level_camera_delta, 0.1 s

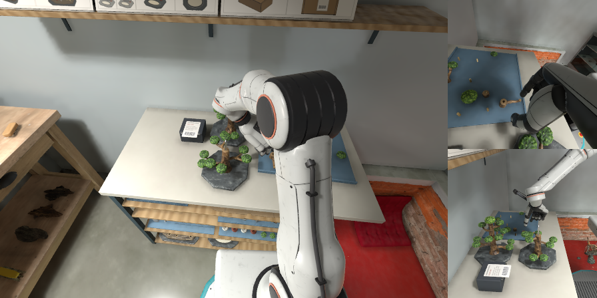R 178 641 580, 18 94 30, 83 2 -56, 30, tips 21 30 177, 22 101 178, 9 62 105, -14 57 94, -30 56 84. Base. Camera 786, 0 76 65, 100 0 0

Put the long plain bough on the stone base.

R524535514506480497497t500501500i500496499m500500500r500500500l500500500 B500500500
